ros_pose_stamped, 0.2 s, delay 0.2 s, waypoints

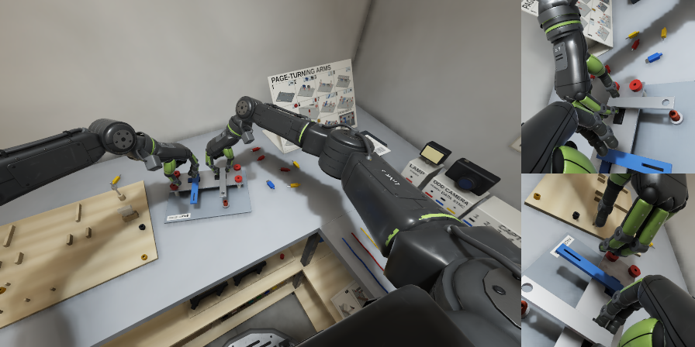R 609 -109 78, -6 1 -100, 24 97 0, 15, tips 16 31 125, 24 61 126, 7 61 126, -10 43 56, -22 42 51. L 569 8 126, 0 1 -100, -45 89 1, 31, tips 15 -24 124, 23 -70 125, 6 -70 125, -10 -40 66, -21 -39 59. Base. Head -23 46. Camera 99 -32 573, 64 -27 -72, -39 -92 0
right_pose: {position: {x: 0.6088, y: -0.1086, z: 0.0784}, orientation: {x: -0.122, y: -0.992, z: -0.003, w: 0.029}}
right_gripper: {position: 0.0147}
right_thumb: {thumb_x: 0.0161, thumb_y: 0.0315, thumb_z: 0.1248}
right_index: {index_x: 0.0240, index_y: 0.0613, index_z: 0.1259}
right_middle: {middle_x: 0.0069, middle_y: 0.0611, middle_z: 0.1256}
right_ring: {ring_x: -0.0102, ring_y: 0.0427, ring_z: 0.0558}
right_little: {little_x: -0.0219, little_y: 0.0417, little_z: 0.0511}
left_pose: {position: {x: 0.5689, y: 0.0076, z: 0.1257}, orientation: {x: -0.234, y: 0.972, z: 0.004, w: 0.001}}
left_gripper: {position: 0.0306}
left_thumb: {thumb_x: 0.0146, thumb_y: -0.0240, thumb_z: 0.1242}
left_index: {index_x: 0.0235, index_y: -0.0698, index_z: 0.1253}
left_middle: {middle_x: 0.0063, middle_y: -0.0696, middle_z: 0.1254}
left_ring: {ring_x: -0.0101, ring_y: -0.0398, ring_z: 0.0658}
left_little: {little_x: -0.0210, little_y: -0.0393, little_z: 0.0591}
base: {forward: 0.0000, left: 0.0000, turn_left: 0.000}
head: {pan: -0.400, tilt: 0.798}

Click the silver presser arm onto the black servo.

right_pose: {position: {x: 0.6100, y: -0.1082, z: 0.0733}, orientation: {x: -0.122, y: -0.992, z: 0.000, w: 0.027}}
right_gripper: {position: 0.0005}
right_thumb: {thumb_x: 0.0196, thumb_y: 0.0630, thumb_z: 0.1112}
right_index: {index_x: 0.0211, index_y: 0.0448, index_z: 0.1194}
right_middle: {middle_x: 0.0049, middle_y: 0.0461, middle_z: 0.1186}
right_ring: {ring_x: -0.0106, ring_y: 0.0422, ring_z: 0.0560}
right_little: {little_x: -0.0212, little_y: 0.0408, little_z: 0.0519}
left_pose: {position: {x: 0.5689, y: 0.0071, z: 0.1256}, orientation: {x: -0.235, y: 0.972, z: 0.004, w: 0.000}}
left_gripper: {position: 0.0310}
left_thumb: {thumb_x: 0.0147, thumb_y: -0.0237, thumb_z: 0.1243}
left_index: {index_x: 0.0234, index_y: -0.0697, index_z: 0.1251}
left_middle: {middle_x: 0.0062, middle_y: -0.0698, middle_z: 0.1255}
left_ring: {ring_x: -0.0102, ring_y: -0.0398, ring_z: 0.0666}
left_little: {little_x: -0.0219, little_y: -0.0386, little_z: 0.0597}
base: {forward: 0.0000, left: 0.0002, turn_left: 0.000}
